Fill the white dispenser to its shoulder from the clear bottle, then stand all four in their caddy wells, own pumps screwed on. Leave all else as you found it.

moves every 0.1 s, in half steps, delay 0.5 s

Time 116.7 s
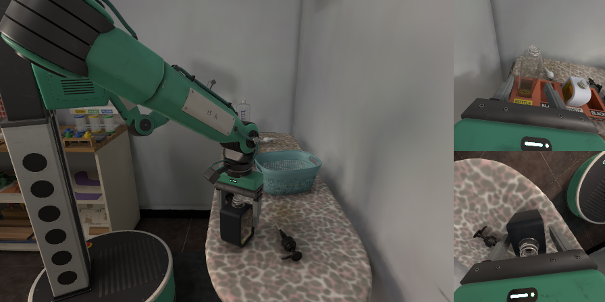C520 R504598394500600500414500551085e447491341 L506573620591542497497500400067e396579556

R498498501500500500495
hold
hold
hold
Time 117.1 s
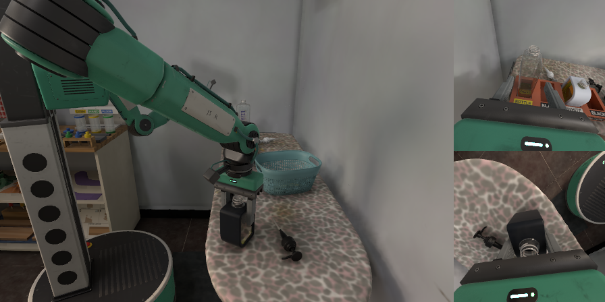C520 R504598394499600500414499551056e447491341 L506573620591542497497500400067e396579556

hold
R497486502
R497470502
R498444504499502498500
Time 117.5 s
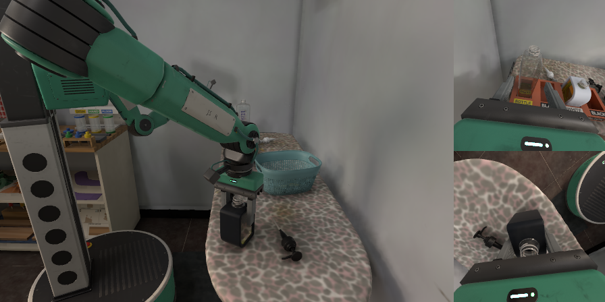C520 R504598394499600500414499551056e447491341 L506573620591542497497500400067e396579556

R500420507499504498500
R499404517500508500500
R499398529500510500500e483488492
R502400546500514500500e496504498
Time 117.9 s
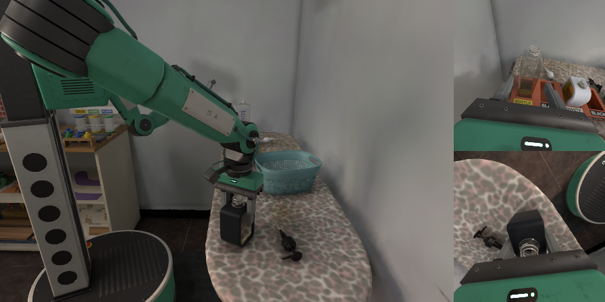C520 R504598394499600500414499551056e447491341 L506573620591542497497500400067e396579556

R505404562500516500500
R505416577501518502500
R505426586500518500500
R504436596500518500500
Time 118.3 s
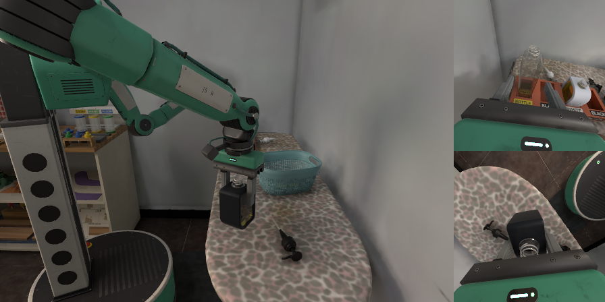C520 R504580396500600500416500554056e442485339 L506573620591542497497500400067e396579556

R506444602500518500500
R506452606502518499500
R507458608502518499500e585540563
R506464609500518500500e589534572
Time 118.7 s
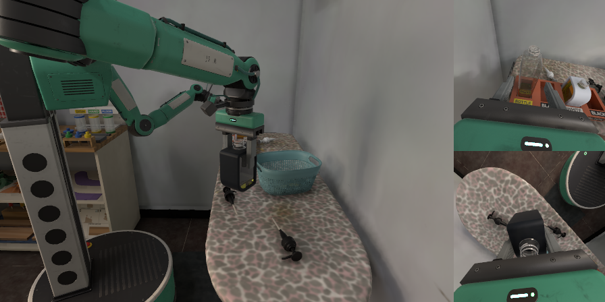C520 R506562409499600500423500564056e447489341 L506573620591542497497500400067e396579556

R507470611500518500500e588534582
R506476613500518500500e585532589
R509480614502520499500e579526595
R507486615502518499500e574524602
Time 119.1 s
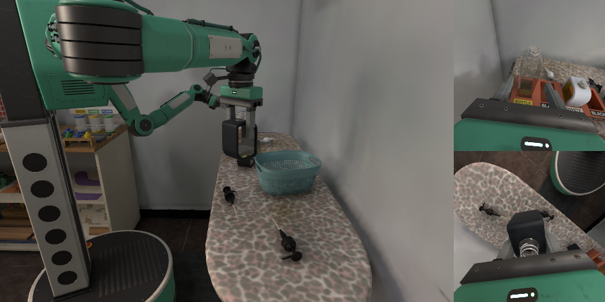C520 R507551431500600500432500574056e464498351 L506573620591542497497500400067e396579556

R507488615500518500500e567520602
R506494613500518500500
R506498613502518499500
R506502613502518499500
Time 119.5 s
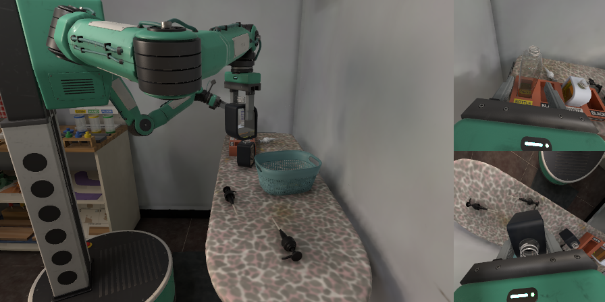C520 R509545454499600500443500582056e481504370 L506573620591542497497500400067e396579556

R508506612500518500500
R508510612500518500500
R508514612502518499500
R508520610501520497500
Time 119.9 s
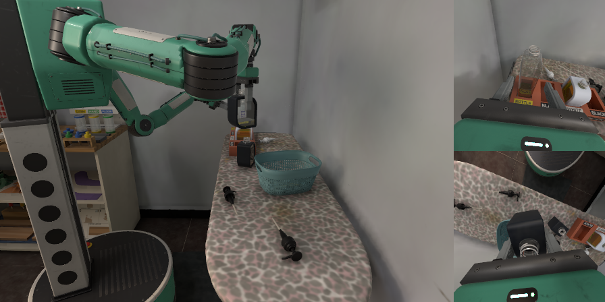C520 R511544478499600500455500589056e494508392 L506573620591542497497500400067e396579556

R507526608502520499500e508510605
R507534608502518499500e502508604
R508540605502518499500e496510601
R507550599502518499500
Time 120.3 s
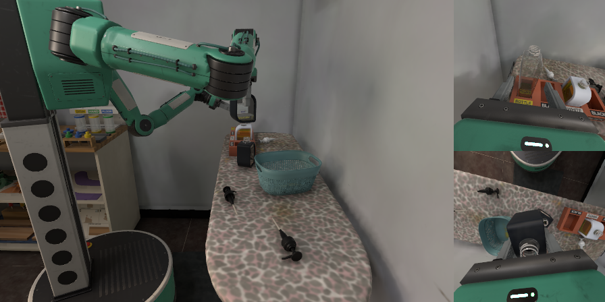C520 R513546502499600500467500594056e500511415 L506573620591542497497500400067e396579556

R508556594502518499500
R506568583502518499500
R507578573502518499500
R507588557502516499500
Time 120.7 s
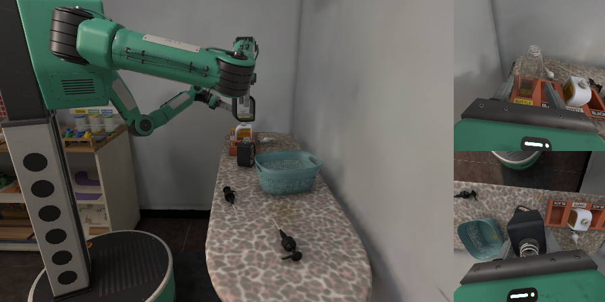C520 R515551522499600500479500598056e501513432 L506573620591542497497500400067e396579556

R505590539501514497500
R504572521501510497500
R502550508502506499500e487518517
R502524499e495506508
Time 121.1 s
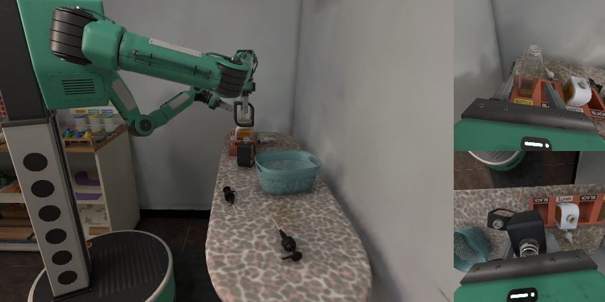C520 R516565545499600500494500600056e496518456 L506573620591542497497500400067e396579556

R500508496500502500500
hold
hold
hold
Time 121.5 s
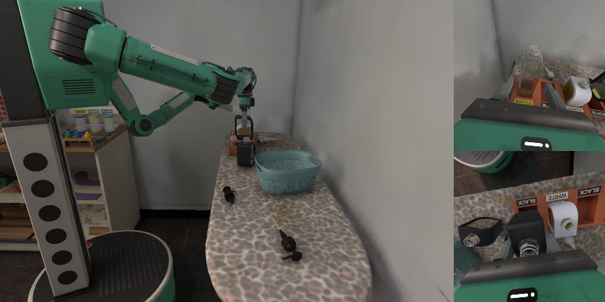C520 R517581553500600500503500600056e492524463 L506573620591542497497500400067e396579556

hold
hold
R500496493
hold
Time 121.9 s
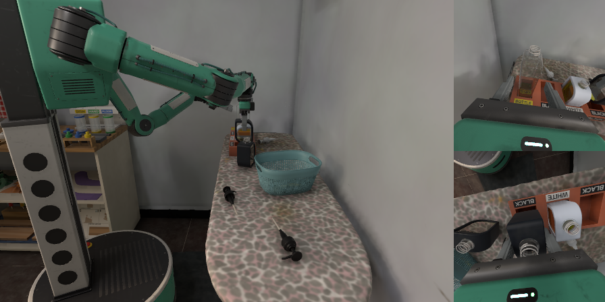C520 R517584553500600500504500600056e492525463 L506573620591542497497500400067e396579556

hold
hold
hold
hold
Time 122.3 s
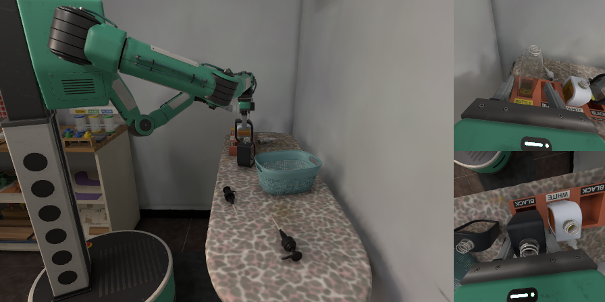C520 R517584553500600500504500600056e492525463 L506573620591542497497500400067e396579556

hold
R498500497
R498504497
R498508497
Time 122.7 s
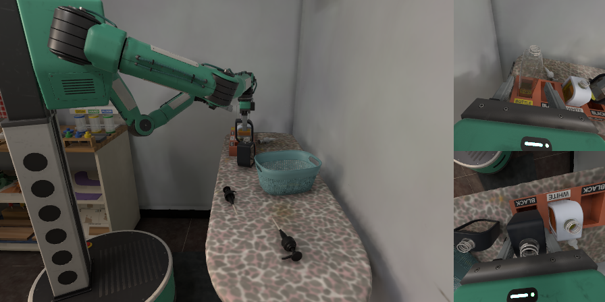C520 R518584552500600500504500600056e492525463 L506573620591542497497500400067e396579556

R497508499500498500500
R497508499
R499508498
R499510498
